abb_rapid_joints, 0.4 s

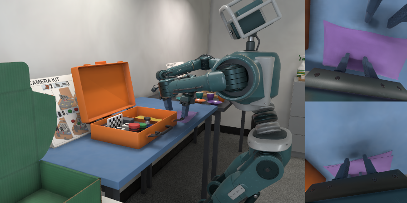R joints 95 29 -108 81 -73 86 47, 479 -156 33, -25 -2 -97, 4 -100 1, 41. L joints 76 -8 -89 86 70 -92 95, 373 -132 17, 12 1 -99, 3 -100 0, 41. Torso joints 336. Base. Camera -136 1273 417, 44 -87 -21, -89 -46 1
T_ROB_R: MoveAbsJ [94.6,29.2,-107.7,81.0,-73.1,85.5,46.6], vmax, fine, tool0;
T_ROB_R: g_MoveTo 40.5;
T_ROB_L: MoveAbsJ [76.5,-7.7,-89.3,85.9,69.7,-92.2,94.8], vmax, fine, tool0;
T_ROB_L: g_MoveTo 40.5;
Set_torso [336.2];
Set_base [0.0,0.0,0.0];

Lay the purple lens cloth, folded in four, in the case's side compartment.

T_ROB_L: MoveAbsJ [76.1,-7.6,-89.6,86.6,69.3,-92.2,95.4], vmax, fine, tool0;
Set_base [0.0,-0.1,0.0];
